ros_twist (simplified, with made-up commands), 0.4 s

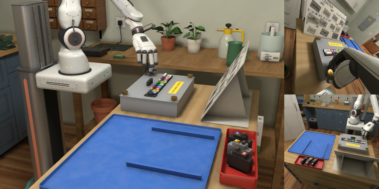R 407 166 94, 0 0 -100, 72 -70 0, 20, tips 21 43 176, 34 84 178, 9 84 178, -14 57 93, -30 55 84. Base. Camera 950 -1407 599, -32 87 -36, 94 34 -2

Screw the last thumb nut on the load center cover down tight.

twist: {linear: {x: 0.001, y: -0.001, z: 0.002}, angular: {x: 0.00, y: 0.00, z: -1.13}}
gripper: {position: 0.003}
thumb: {thumb_x: 0.001, thumb_y: 0.017, thumb_z: -0.005}
index: {index_x: -0.003, index_y: -0.013, index_z: -0.003}
middle: {middle_x: 0.000, middle_y: -0.011, middle_z: -0.002}
ring: {ring_x: 0.000, ring_y: 0.000, ring_z: -0.014}
little: {little_x: 0.002, little_y: 0.003, little_z: -0.013}
cmd_vel: {linear: {x: 0.000, y: 0.000}, angular: {z: 0.000}}
